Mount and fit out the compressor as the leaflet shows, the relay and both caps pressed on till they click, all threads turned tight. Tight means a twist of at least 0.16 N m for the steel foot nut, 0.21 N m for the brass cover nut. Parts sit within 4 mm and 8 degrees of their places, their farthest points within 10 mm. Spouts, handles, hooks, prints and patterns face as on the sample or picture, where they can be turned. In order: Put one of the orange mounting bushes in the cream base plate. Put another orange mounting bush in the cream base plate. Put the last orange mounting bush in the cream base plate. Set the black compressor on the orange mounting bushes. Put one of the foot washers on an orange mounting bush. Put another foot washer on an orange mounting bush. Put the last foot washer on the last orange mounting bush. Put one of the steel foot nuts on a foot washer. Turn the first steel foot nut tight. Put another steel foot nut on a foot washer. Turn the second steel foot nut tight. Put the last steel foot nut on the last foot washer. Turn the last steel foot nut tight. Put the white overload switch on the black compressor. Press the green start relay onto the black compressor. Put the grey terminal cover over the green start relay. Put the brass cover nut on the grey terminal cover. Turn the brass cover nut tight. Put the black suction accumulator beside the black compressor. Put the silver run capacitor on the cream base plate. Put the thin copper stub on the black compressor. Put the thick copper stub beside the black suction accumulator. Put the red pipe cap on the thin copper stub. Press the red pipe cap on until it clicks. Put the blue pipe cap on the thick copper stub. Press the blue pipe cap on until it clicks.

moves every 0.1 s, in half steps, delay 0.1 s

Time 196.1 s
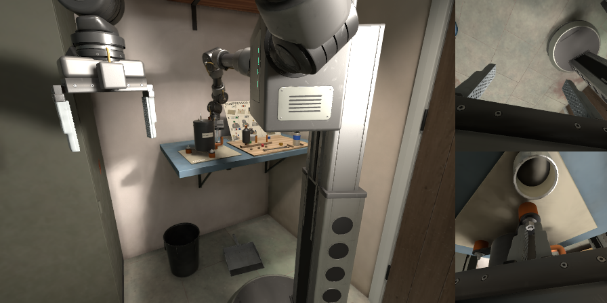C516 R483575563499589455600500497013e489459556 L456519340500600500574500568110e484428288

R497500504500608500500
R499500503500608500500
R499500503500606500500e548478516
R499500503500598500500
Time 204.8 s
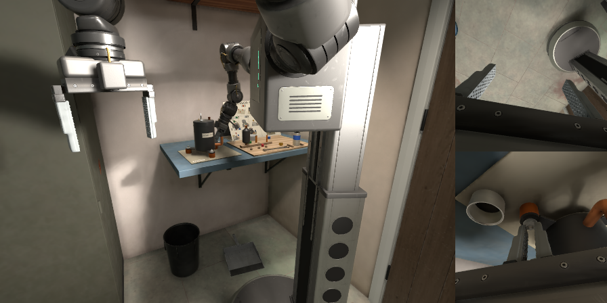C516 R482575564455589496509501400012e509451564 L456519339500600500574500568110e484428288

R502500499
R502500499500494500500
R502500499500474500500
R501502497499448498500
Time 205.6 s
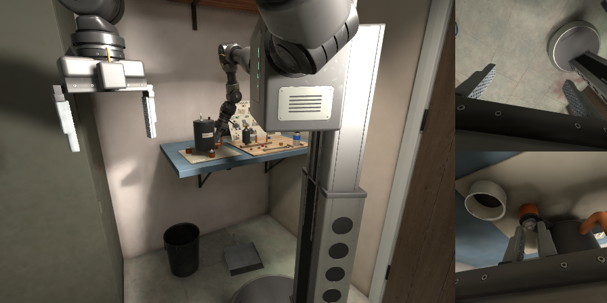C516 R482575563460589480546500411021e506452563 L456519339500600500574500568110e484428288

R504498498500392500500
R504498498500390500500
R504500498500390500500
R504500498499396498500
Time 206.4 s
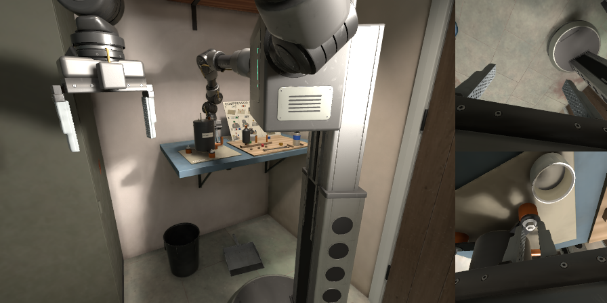C516 R483575563516589457594499534021e479463549 L456519340500600500574500568110e484428288

R503500501
hold
hold
hold
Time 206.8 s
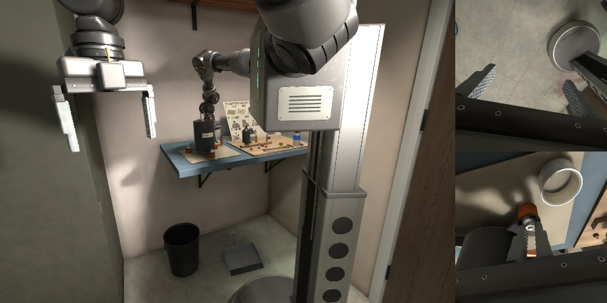C516 R483575563522589460588499547013e475464546 L456519339500600500574500568110e484428288

hold
R500500500500508500500
R498500501500524500500e527486522
R498500501500552500500
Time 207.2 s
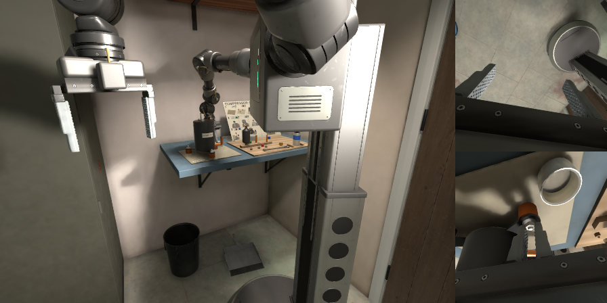C516 R483575563520589459590499543013e476464547 L456519339500600500574500568110e484428288

R498500501501580502500
R496500502501598502500
R496500502501608502500
R496500502500610500500
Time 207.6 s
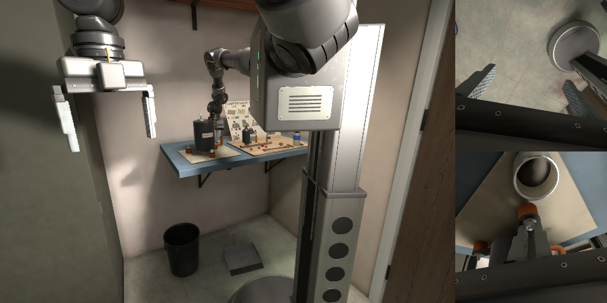C516 R483575562495589455599500488013e489459556 L456519339500600501574500568110e484428288

R497500504500610500500
R497500504500608500500
R499500503500608500500
R499500503500604500500
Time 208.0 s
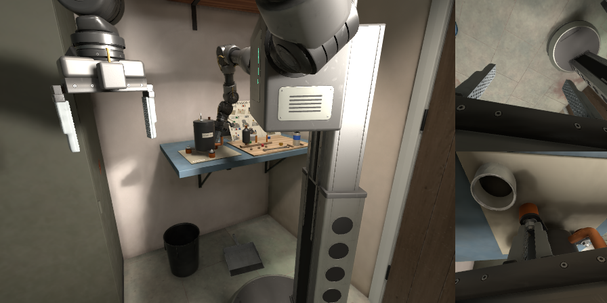C516 R482576563464589472562500422013e505454563 L456519339500600501574500568110e484428288

R502500504500596500500
R501500502499578498500
R503500501499554498500
R503500501499530498500
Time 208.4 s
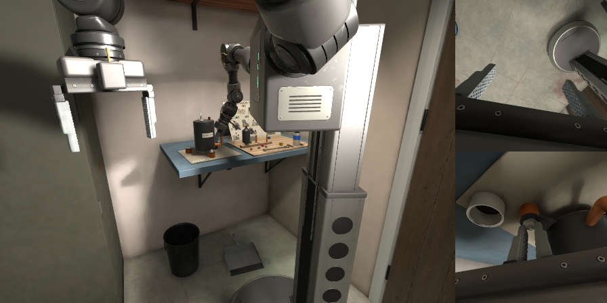C516 R482576564455589499504501400013e510451565 L456519339500600500574500568110e484428288

hold
hold
hold
R502498499500500500510
R502498499500500500508
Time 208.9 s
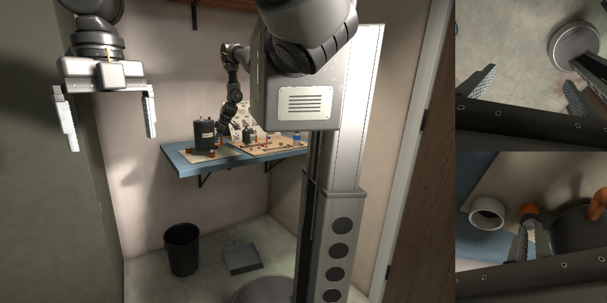C516 R482576564455589502496500400013e510451564 L456519339500600500574500568110e484428288

hold
hold
hold
hold
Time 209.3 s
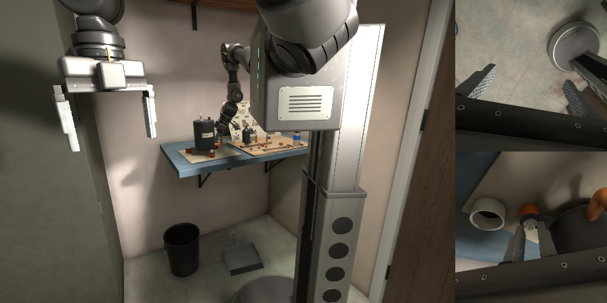C516 R482575564455589502495500400021e510451564 L456519340500600500574500568110e484428288

R500500500500490500500
R502500499500474500500
R501500497499448498500
R501500497499422498500
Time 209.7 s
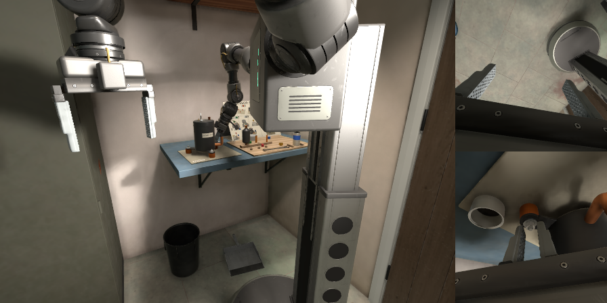C516 R482575564455589497507500400021e510451564 L456519339500600500574500568110e484428288

R501500497500400500500
R501502497498392501500
R501500497498392501500
R503500496500392500500
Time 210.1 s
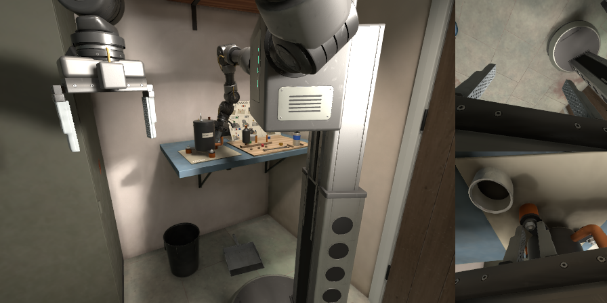C516 R482576563468589469569500428021e505453563 L456519340500600500574500568110e484428288

R505500497500392500500
R504500498499390498500
R504498498499396498500
R502500499500402500500
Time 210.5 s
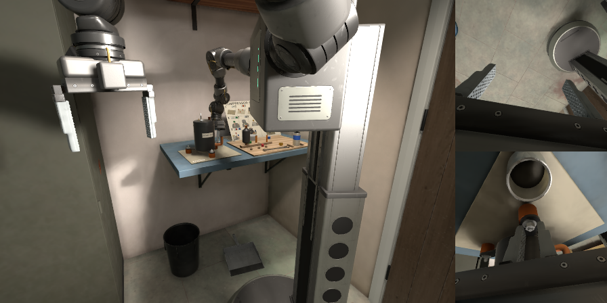C516 R483576563499589455600499496021e492459558 L456519340500600500574500568110e484428288

R503500501500422500500
R503500501500446500500
R502498499500472500479
R502500499500488500500
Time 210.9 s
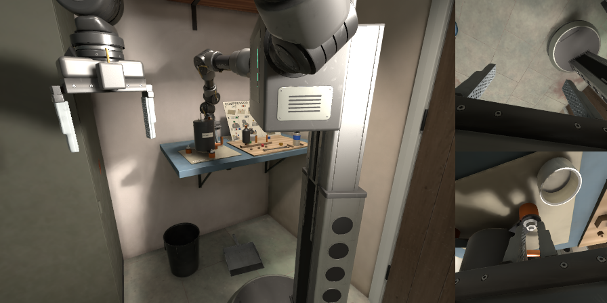C516 R483576563521589459590499544021e477463548 L456519339500600500574500568110e484428288

hold
hold
hold
hold
R500500500500510500500
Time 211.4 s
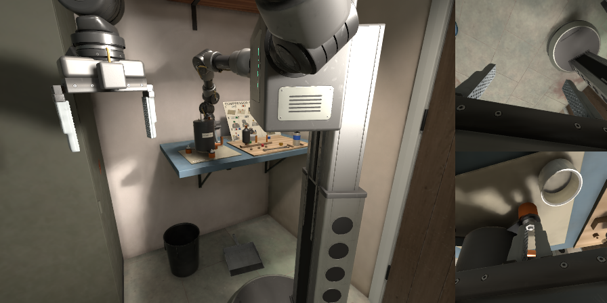C516 R483575563522589460588499547013e476464546 L456519340500600500574500568110e484428288

R498500501500526500500e521498519
R497500499501552502500
R497500499501578502500
R496500500501598502500
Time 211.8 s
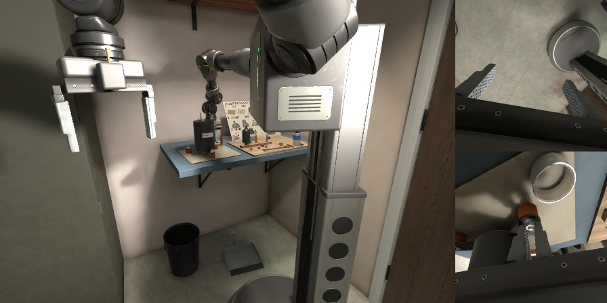C516 R483575563511589456597499523012e480463550 L456519339500600501574500568110e484428288

R496500502501606502500
R496500502501608502500
R496500502500608500500
R496500502500608500500
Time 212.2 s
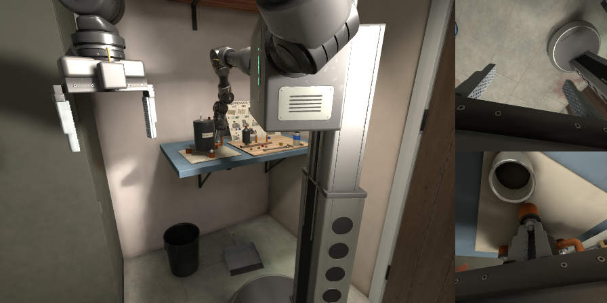C516 R482575563478589461587500451012e496457560 L456519339500600501574500568110e484428288

R497500504500608500500
R499500503500604500500e545482513
R499500503500596500500
R499500503500578500510
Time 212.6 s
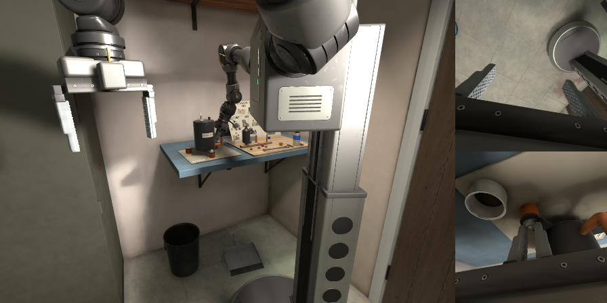C516 R482575563457589487530500405012e507452564 L456519339500600500574500568110e484428288

R501500502500554500509
R500500500500530500500
hold
R500500500500492500500
